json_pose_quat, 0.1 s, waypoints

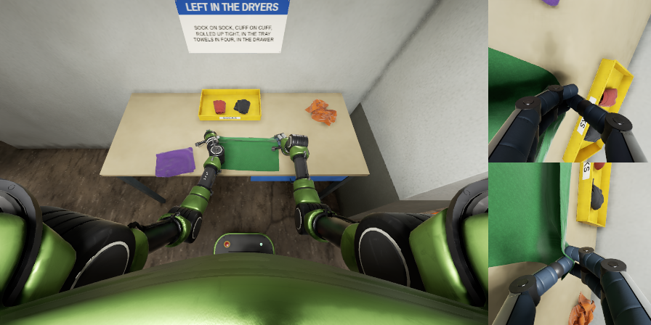R 679 -193 942, 82 25 -52, 50 15 85, 0, tips 0 -2 145, 12 2 147, -12 3 147. L 683 194 944, 60 23 -76, 72 26 64, 0, tips 0 4 145, 12 1 146, -12 -5 148. Base. Head 0 63. Camera 98 0 1784, 45 0 -89, 0 -100 0
{"right": {"position": [0.679, -0.193, 0.942], "rotation": [0.291, 0.520, 0.701, 0.393], "gripper": 0.000, "thumb": [0.000, -0.002, 0.145], "index": [0.012, 0.002, 0.147], "middle": [-0.012, 0.003, 0.147]}, "left": {"position": [0.683, 0.194, 0.944], "rotation": [0.195, 0.537, 0.770, 0.283], "gripper": 0.000, "thumb": [0.000, 0.004, 0.145], "index": [0.012, 0.001, 0.146], "middle": [-0.012, -0.005, 0.148]}, "base": [0.000, 0.000, 0.000], "head": [0.000, 1.100]}

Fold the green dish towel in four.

{"right": {"position": [0.661, -0.194, 0.939], "rotation": [0.291, 0.519, 0.701, 0.393], "thumb": [0.000, 0.021, 0.131], "index": [0.012, -0.016, 0.137], "middle": [-0.012, -0.016, 0.137]}, "left": {"position": [0.665, 0.195, 0.941], "rotation": [0.194, 0.537, 0.770, 0.284], "thumb": [0.000, -0.019, 0.132], "index": [0.012, 0.017, 0.137], "middle": [-0.012, 0.018, 0.136]}, "head": [0.001, 1.099]}
